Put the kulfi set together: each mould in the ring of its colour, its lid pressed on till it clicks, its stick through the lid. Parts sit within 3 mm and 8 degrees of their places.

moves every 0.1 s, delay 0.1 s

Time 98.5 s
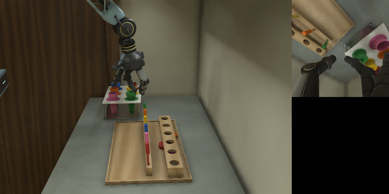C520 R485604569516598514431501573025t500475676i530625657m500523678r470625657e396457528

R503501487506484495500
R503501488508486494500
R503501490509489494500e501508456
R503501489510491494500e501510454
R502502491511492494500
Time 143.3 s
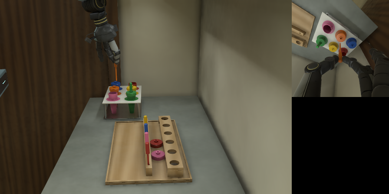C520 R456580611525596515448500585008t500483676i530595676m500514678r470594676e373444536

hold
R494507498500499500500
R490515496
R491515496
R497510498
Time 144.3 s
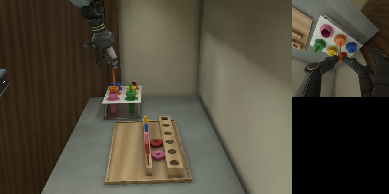C520 R453587610525596516447500585008t500483676i530595676m500515678r470594676e374445538

R500501500
hold
hold
R500505499
R500510499
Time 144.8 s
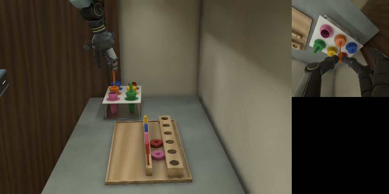C520 R454588610525596516447500585008t500483676i530595676m500515678r470594676e375445538

R500519499
R500525499
R500527499
R500525499
R500519500
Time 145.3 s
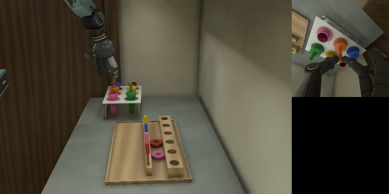C520 R454599610525596515447500585008t500483676i530595676m500514678r470594676e380448541

R500512500t500505498m500491497
R500506499t500502499m500497499
R500503499t500499500m500501500
hold
Rt500499500m500501500
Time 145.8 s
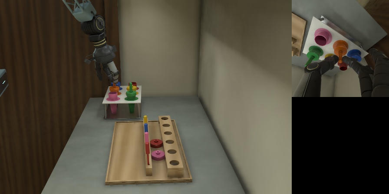C520 R454604610525596516447500585010t500482676i530595676m500516678r470594676e383450544

Rt500499500
Rt500496500i500502499m500503500r500502499
R500500500t500495500m500504500
Rt500496500i500508496r500508496
R500496500i500518490r500515492
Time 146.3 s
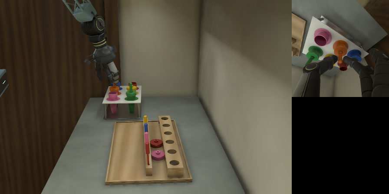C520 R454604610525596516447500585017t500479676i530596675m500519678r470596675e383450544

R500489500i500520488r500521488
R502481494500502500500i500518488r500516490
R506477485500504500500i500512491r500512491
R512480471500506500500i500508494r500508493
R517488458500508500500r500506495
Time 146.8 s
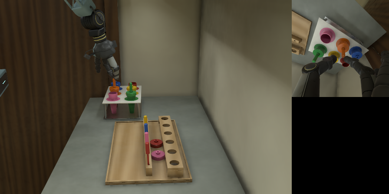C520 R455596606526596515450500587020t500477676i530621660m500520678r470619661e380448541

R520496449500510500500i500502498r500504497
R521500447500511499500
R521503448500511499500i500501499
R521505448500511499500i500504496m500501500
R522506448500511499500t500498500m500503500
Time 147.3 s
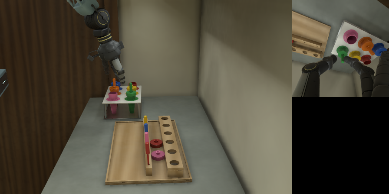C520 R466595581529595510466500594020t500477676i530622660m500520678r470625657e378446531

R521506447500511499500i500504497
R520506448500511499500t500498500
R521506448500511499500i500502498
R522506448500511498500
R522506447499512498500
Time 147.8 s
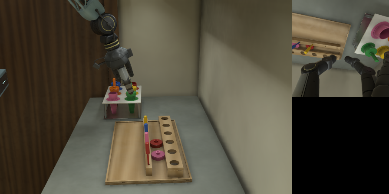C520 R478598554531595505485499599025t500475676i530625657m500523678r470625657e381448523

R520506448499511499500
R520507449499511499500
R520510450500511499500
R519513454500510499500
R515514464499508499500
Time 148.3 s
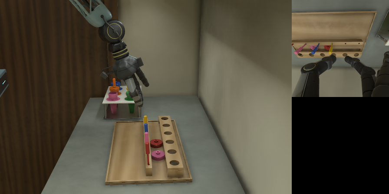C520 R489602528533594499505499600025t500475676i530625657m500523678r470625657e387452516

R509513477499505499500
R504509491
R501504497
hold
hold
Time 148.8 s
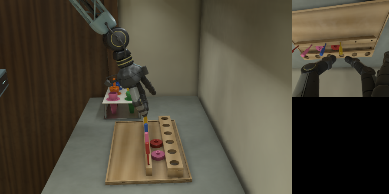C520 R492607519534594496511500599025t500475676i530625657m500523678r470625657e392456514

R499501501
R499507501498500500500t500504500m500496500
R499514502497500500500t500505500m500495500
R500519503497500500500m500495500
R500519501t500505500m500495500
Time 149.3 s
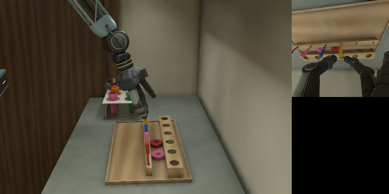C520 R492611520534594494511503599018t500478676i530625657m500520678r470625657e394457517

R500511499t500505500m500495500
Rt500505500m500495500
Rt500505500m500495500
Rt500502499i500499501m500496498r500499501
Rt500504498i500494505m500491496r500495504
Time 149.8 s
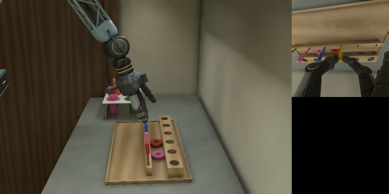C520 R492615520534594493511504599010t500483676i530625657m500516679r470625657e397459520

R500493500t500506496i500493506m500488494r500493506
R500485500t500507497i500493506r500493506
R500475500t500508497i500492506m500488495r500492506
R500469501i500492506m500489496r500492506
R498467511500498501500i500492506r500492506
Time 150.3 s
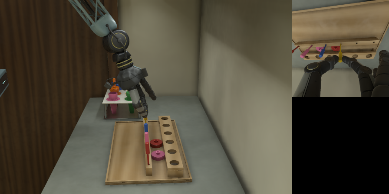C520 R492608520534594493511504599008t500483675i530615665m500514677r470615665e394456519

R497468522500496501500i500492505r500492505
R495471536501495501500t500507498i500492505r500493505
R494474546501493501500
R493477552501492501500i500493504r500496502
R493479553501492501500r500502499
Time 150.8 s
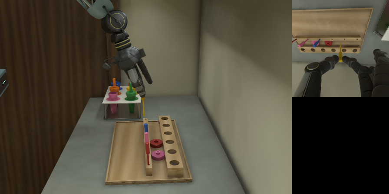C520 R489593536533594496502503600008t500483676i530604672m500515678r470606672e384450520

R494480554501492501500r500502498
R493481554501491501500i500497501m500488495r500499500
R493482554501491501500
R493482554501492501500i500498501r500495503
R493481553501492502500i500497501r500495503
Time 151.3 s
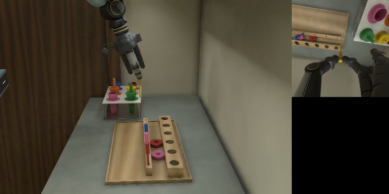C520 R485583563532595502488502599008t500484676i530598675m500515678r470603673e379446527

R493481554501492502500
R494482554501491501500
R494483554500491501500
R493486555500491501500
R493490554501492501500
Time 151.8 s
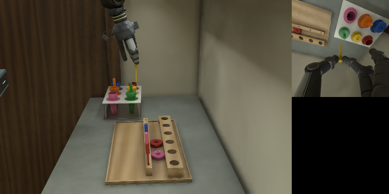C520 R481574591529595507473502596008t500484676i530595676m500515678r470599675e378446533

R493502549501492501500
R495513540501494501500
R498519524501496501500
R499516510
R499510502
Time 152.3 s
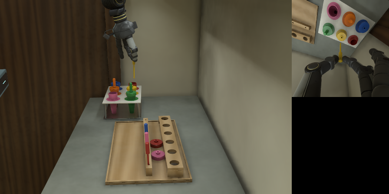C520 R479578611526596510463500593008t500484676i530595676m500515678r470599675e384450540

R499505500
hold
hold
hold
hold
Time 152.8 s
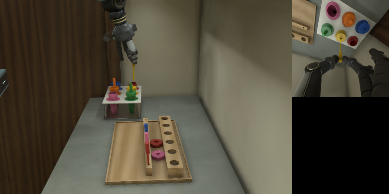C520 R478579611527596511463500593008t500484676i530595676m500515678r470599675e385451541

R495508499
R490515498
R491515498
R496510499
R499507499
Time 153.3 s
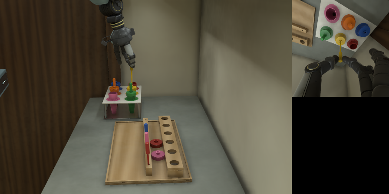C520 R476584610527596511463500593008t500484676i530595676m500515678r470599675e385451541

R500506500
R500506500
R500505500
R499504500
hold
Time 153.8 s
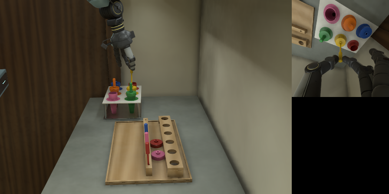C520 R476587610527596511463500593008t500484676i530595676m500515678r470599675e386452542

hold
hold
R500504499
R500510499
R500519499
R500525500
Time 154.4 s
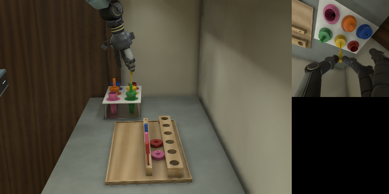C520 R475589610527596511463500593008t500484676i530595676m500515678r470599675e387453543

R500527500
R500525499
R500519499
R499513499t500505498m500491497
R499506500t500502499m500497499
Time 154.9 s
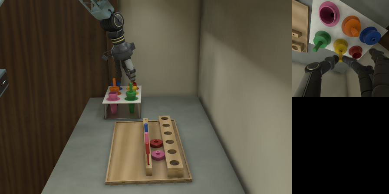C520 R475602610526596511463500593008t500484676i530595676m500515678r470599675e393457546

R499503500t500499500m500501500
hold
Rt500499500m500501500
Rt500499500
Rt500497500m500503500
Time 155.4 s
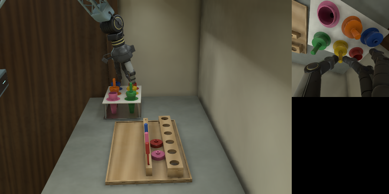C520 R475604610527596511463500593012t500482676i530595676m500517678r470599675e393458547

Rt500495500m500504500
Rt500496500i500504498r500503498
Ri500515492r500514492
R500495500i500517491r500519487
R500487500i500516490r500517488
R501476494i500515489r500509492
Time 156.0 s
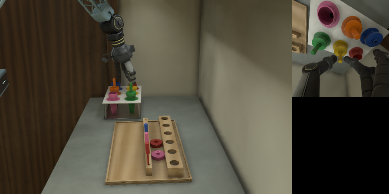C520 R475603610527596511463500593020t500477676i530607670m500521678r470612668e393457547

R502467485500502499500i500512490r500508493
R505469470500504499500i500509493r500509492
R506477457500506500500r500509492
R508490447500507500500
R508499443500508500500r500505496
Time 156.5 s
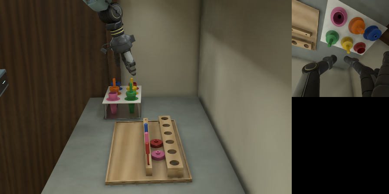C520 R477590599528595510467500594020t500477676i530625657m500521678r470620661e385451539

R508505443500508499500r500505496
R508508444500508499500
R508510444500508499500t500497500m500502500r500501499
R508509444500508499500r500501499
R508509444500508499500t500498500
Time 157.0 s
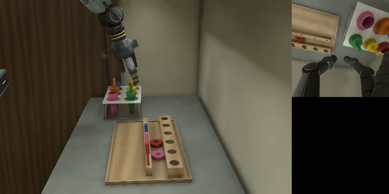C520 R482592571531595506481500598021t500477676i530625657m500521678r470624658e383449529

R508510443500508500500
R508510444499508500500
R508510444499508499500
R508510444499508499500
R508510444500508499500
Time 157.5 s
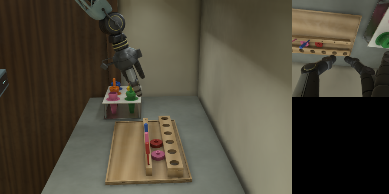C520 R486597542532595502495500600024t500475676i530625657m500523678r470623658e385450519

R508510444500508499500
R508511444500508499500
R507512447499508499500
R507513449499507499500
R505512461499505499500
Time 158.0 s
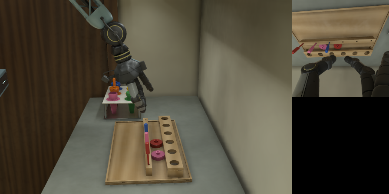C520 R491603514533594497509500600024t500475676i530625657m500523678r470623658e388454509

R503511475500504499500
R502507489
hold
hold
hold
